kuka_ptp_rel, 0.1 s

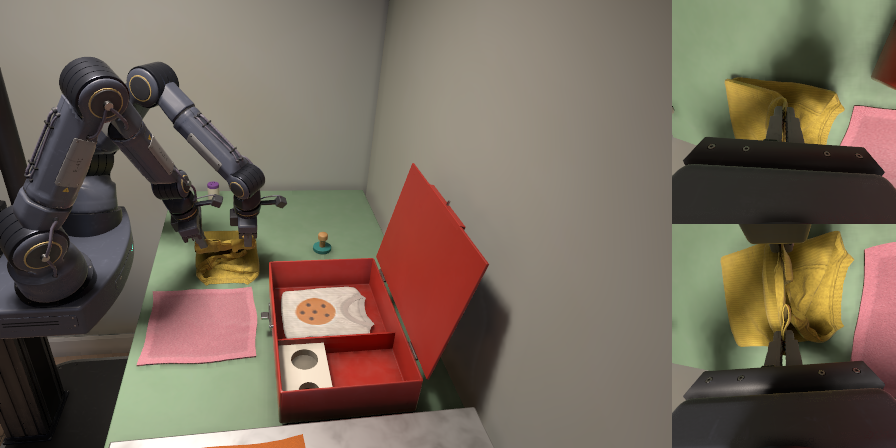R joints -35 37 -2 125 -47 12 75, 369 27 84, 25 29 -92, 7 -96 -28, 4. L joints -41 58 -19 82 -18 62 39, 490 29 84, 0 29 -96, 0 -96 -29, 5. Torso joints 486. Base. Camera 493 -1103 815, 18 84 -51, 98 -16 7

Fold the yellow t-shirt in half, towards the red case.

R: PTP_REL {A1 -1.07, A2 0.97, A3 -2.52, A4 0.61, A5 -0.65, A6 -2.50, A7 0.58}
R: GRIP(1.6)
L: PTP_REL {A1 0.02, A2 1.14, A3 0.20, A4 -0.71, A5 0.12, A6 -0.28, A7 0.41}
L: GRIP(0.0)
